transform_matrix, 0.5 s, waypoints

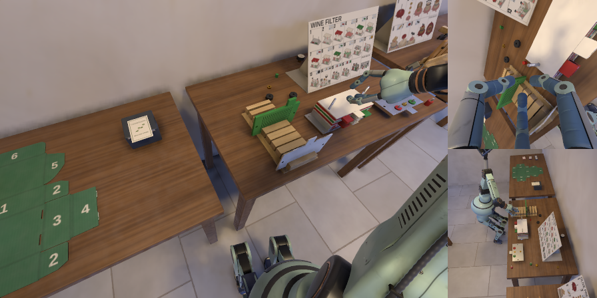R 463 -321 204, 65 28 -71, -73 -7 -68, 29, tips 0 -22 146, 19 11 147, -20 11 146. Base. Head -10 56. Camera 49 198 611, 55 -10 -83, -17 -98 0
matrix: 0.238 -0.726 0.645 0.463 -0.959 -0.069 0.276 -0.321 -0.156 -0.684 -0.712 0.204; gripper: 0.029; thumb: 0.000 -0.022 0.146; index: 0.019 0.011 0.147; middle: -0.020 0.011 0.146
base: 0.000 0.000 0.000
head: -0.175 0.979

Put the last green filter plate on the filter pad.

matrix: 0.140 -0.984 0.114 0.517 -0.957 -0.105 0.270 -0.178 -0.254 -0.147 -0.956 0.198; thumb: 0.000 -0.023 0.146; middle: -0.019 0.011 0.146
